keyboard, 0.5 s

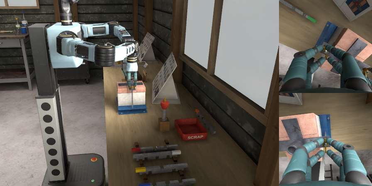R -43 491 1375, 1 100 -1, 5 -1 -100, 5, tips 19 -12 130, 19 9 131, -19 11 131, -19 -10 131. L -69 491 1549, 1 100 -1, 61 -1 -79, 5, tips 19 7 131, 19 -14 131, -19 -8 130, -19 13 131. Base. Camera 677, 0 37 93, 100 0 0

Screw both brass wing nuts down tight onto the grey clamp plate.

R> r5 q54 z10 thumb 0 -1 0 index 0 2 0 middle 0 1 0 ring 0 -2 0 L> d1 r6 q53 z11 thumb 0 5 0 index 0 1 0 middle 0 -4 1
